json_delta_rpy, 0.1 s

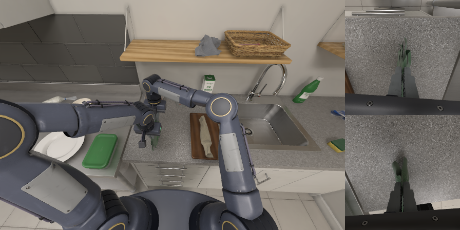R 506 119 152, -7 0 -100, -8 -100 0, 3. L 392 127 152, 21 -2 -98, 8 100 0, 3. Base. Head 3 48. Camera 53 5 694, 67 3 -74, 5 -100 0

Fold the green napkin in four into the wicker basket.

{"right": {"position": {"x": -0.5, "y": 1.6, "z": -6.5}, "grip": 0.00}, "left": {"position": {"x": -0.3, "y": 1.6, "z": -6.2}, "rotation": {"roll": 0.0, "pitch": 0.1, "yaw": -0.5}, "grip": 0.01}}
